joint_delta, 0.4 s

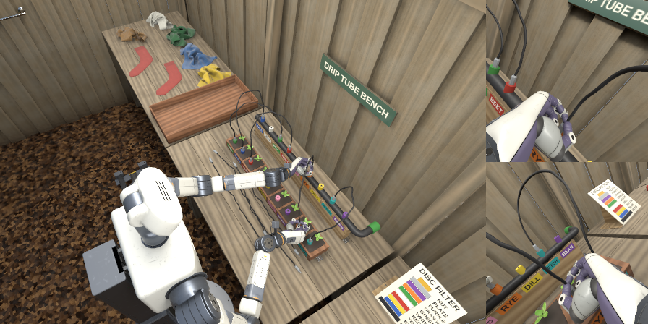R joints 16 11 -47 92 -45 -52 146, 604 -15 926, 74 58 -35, 62 -79 1, 0, tips 19 39 103, 20 51 105, 7 45 62, -10 43 56, -22 41 51. L joints 37 16 -34 71 -21 -33 128, 779 148 1005, 75 -56 -35, -62 -78 -7, 0, tips 20 -38 104, 20 -50 105, 7 -45 62, -10 -43 56, -22 -42 51. Torso joints 785. Base. Camera 81 -449 2204, 28 53 -80, 88 -48 -1

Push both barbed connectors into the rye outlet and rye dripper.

R490515493548516465477510t499489504i498515503m499499510r500498507l500498505 L487527497574548443470509t497509503i497484502m500501511r500502508l501503507 T498 B500500500
